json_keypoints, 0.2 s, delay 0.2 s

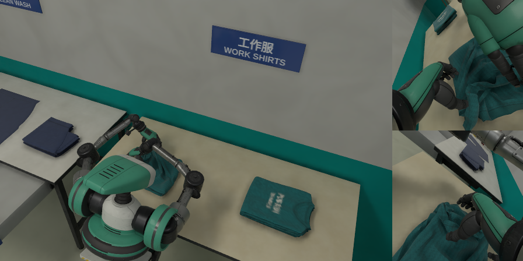R 474 200 891, -1 0 -100, 3 100 0, 85, tips 15 -3 124, 21 97 125, 4 97 125, -13 98 122, -27 94 107. L 628 194 892, 3 1 -100, -4 100 1, 74, tips 15 -2 124, 21 -92 125, 4 -91 126, -12 -92 122, -28 -93 107. Base. Camera -639 -681 2336, 69 31 -65, 43 -90 2
{"right": {"points": [474.5, 200.3, 1011.2, 472.3, 147.5, 891.4, 475.2, 252.4, 891.0], "thumb": [14.5, -3.0, 124.2], "index": [21.3, 97.1, 125.4], "middle": [3.7, 96.9, 125.3], "ring": [-12.7, 97.6, 121.7], "little": [-26.6, 94.0, 107.3]}, "left": {"points": [624.2, 193.3, 1011.8, 626.4, 241.3, 892.1, 630.2, 147.1, 891.6], "thumb": [14.9, -2.2, 124.3], "index": [20.8, -91.7, 125.3], "middle": [3.9, -91.2, 125.6], "ring": [-12.5, -91.8, 121.6], "little": [-27.8, -93.2, 107.5]}, "base": [0.0, 0.0, 0.000]}

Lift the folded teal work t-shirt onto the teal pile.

{"right": {"points": [474.3, 200.6, 975.3, 472.2, 147.9, 855.4, 475.3, 252.9, 855.2], "thumb": [14.6, -2.9, 124.2], "index": [21.2, 97.3, 125.3], "middle": [3.7, 97.1, 125.3], "ring": [-12.6, 97.3, 121.6], "little": [-27.4, 97.4, 105.4]}, "left": {"points": [622.6, 192.7, 974.2, 624.8, 240.5, 854.5, 628.7, 146.1, 854.1], "thumb": [15.0, -2.2, 124.3], "index": [20.7, -91.9, 125.3], "middle": [4.0, -91.4, 125.6], "ring": [-12.4, -92.0, 121.6], "little": [-27.7, -93.2, 107.3]}, "base": [-0.1, -0.2, 0.000]}
